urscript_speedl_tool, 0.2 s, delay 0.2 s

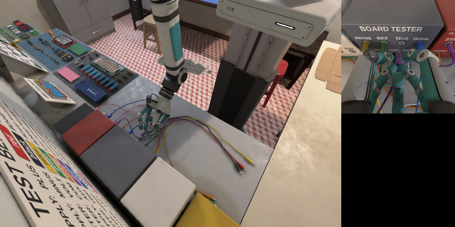R -111 564 343, -49 59 -64, -17 66 73, 22, tips 0 -29 147, 27 -9 146, 5 6 146, 12 -17 93, -8 -3 147. Base. Camera 669, -2 80 60, 100 3 0

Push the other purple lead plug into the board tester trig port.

speedl(in_tool([0.008, 0.001, 0.011, 0.00, 0.00, 0.00]), a=5)
rq_move(221)
set_thumb([0.000, 0.000, 0.000])
set_index([0.000, 0.000, 0.000])
set_middle([0.000, 0.000, 0.000])
set_ring([0.000, 0.000, 0.000])
set_little([0.000, 0.000, 0.000])
set_base([0.000, 0.000, 0.00])
